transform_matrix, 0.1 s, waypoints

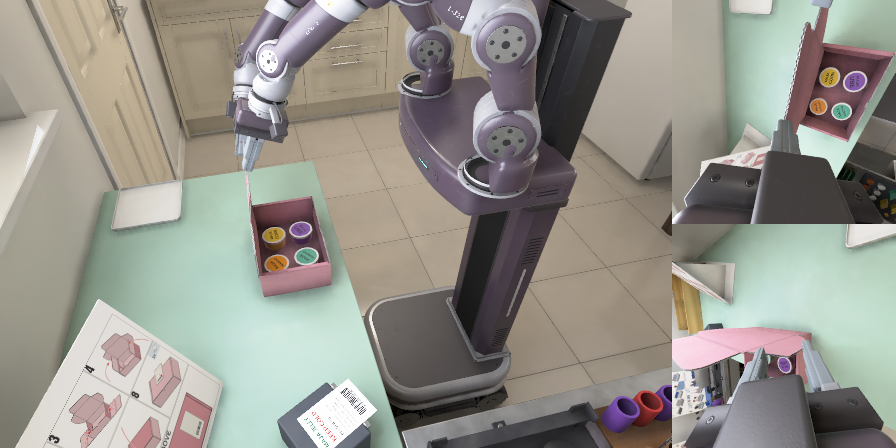R 528 -176 211, 24 59 -77, 20 -81 -56, 50. L 509 20 306, 40 0 -92, -92 0 -40, 0. Base. Camera 469 799 833, -13 -72 -68, -98 20 -3
right matrix: 0.949 0.202 0.244 0.528 0.019 -0.806 0.592 -0.176 0.316 -0.557 -0.768 0.211; gripper: 0.050
left matrix: 0.004 -0.918 0.395 0.509 -1.000 -0.004 0.000 0.020 0.001 -0.395 -0.918 0.306; gripper: 0.000
base: 0.000 0.000 0.000

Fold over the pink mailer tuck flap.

right matrix: 0.949 0.198 0.243 0.529 0.018 -0.808 0.589 -0.176 0.313 -0.555 -0.771 0.210
left matrix: 0.008 -0.926 0.379 0.490 -1.000 -0.011 -0.006 0.020 0.009 -0.379 -0.926 0.288
base: 0.000 0.000 -0.001
